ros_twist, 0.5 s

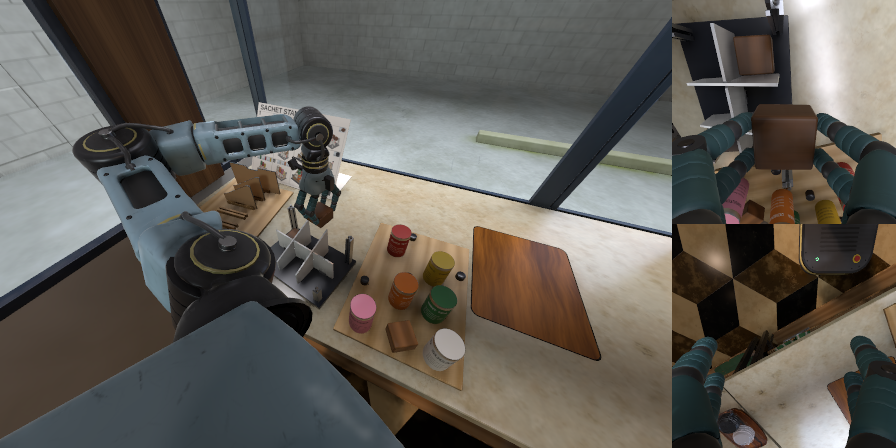R 342 -328 334, 0 0 -100, 0 100 0, 112, tips 19 -66 131, 19 66 131, -19 66 131, -19 -66 131. L 320 464 166, 1 0 -100, 97 26 1, 49, tips 19 33 131, 19 -32 131, -19 -32 131, -19 33 131. Base. Head 55 45. Camera 98 68 568, 40 58 -71, 82 -57 0

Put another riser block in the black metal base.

right_twist: {linear: {x: 0.001, y: 0.000, z: 0.000}, angular: {x: 0.00, y: 0.00, z: 0.00}}
right_gripper: {position: 0.112}
right_thumb: {thumb_x: 0.000, thumb_y: 0.000, thumb_z: 0.000}
right_index: {index_x: 0.000, index_y: 0.000, index_z: 0.000}
right_middle: {middle_x: 0.000, middle_y: 0.000, middle_z: 0.000}
right_ring: {ring_x: 0.000, ring_y: 0.000, ring_z: 0.000}
left_twist: {linear: {x: -0.001, y: 0.001, z: -0.016}, angular: {x: 0.01, y: 0.01, z: 0.03}}
left_gripper: {position: 0.034}
left_thumb: {thumb_x: 0.000, thumb_y: 0.000, thumb_z: 0.000}
left_index: {index_x: 0.000, index_y: 0.000, index_z: 0.000}
left_middle: {middle_x: 0.000, middle_y: 0.000, middle_z: 0.000}
left_ring: {ring_x: 0.000, ring_y: 0.000, ring_z: 0.000}
cmd_vel: {linear: {x: 0.000, y: 0.000}, angular: {z: 0.000}}
head: {pan: 0.00, tilt: 0.00}
